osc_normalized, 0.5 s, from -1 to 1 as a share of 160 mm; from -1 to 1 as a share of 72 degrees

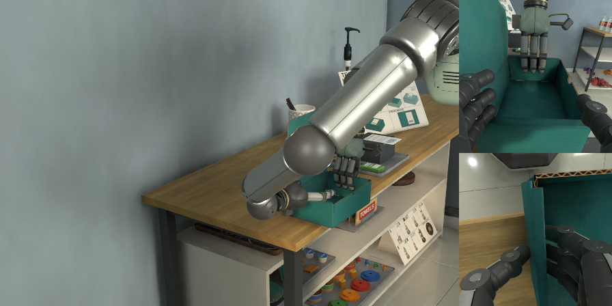R 425 -103 798, 0 19 -98, 2 98 19, 10, tips 0 -14 145, 23 14 146, 0 14 146, -23 14 146. L 425 106 854, -3 -99 -14, -100 3 -3, 91, tips 0 56 145, 23 -54 147, 0 -54 147, -23 -54 147. Base. Camera -365 1400 1473, 61 -73 -32, -77 -63 -4

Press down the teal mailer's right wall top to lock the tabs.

[-0.004, -0.001, -0.004, 0.054, -0.002, 0.000, 1.00, 0.000, 0.118, -0.067, 0.000, -0.054, -0.022, 0.000, -0.057, -0.023, 0.000, -0.054, -0.022, 0.000, 0.000, 0.000, 0.000, 0.000, 0.000, -0.46, 0.000, 0.000, 0.000, 0.000, 0.000, 0.000, 0.000, 0.000, 0.000, 0.000, 0.000, 0.000, 0.000, 0.000, 0.000]
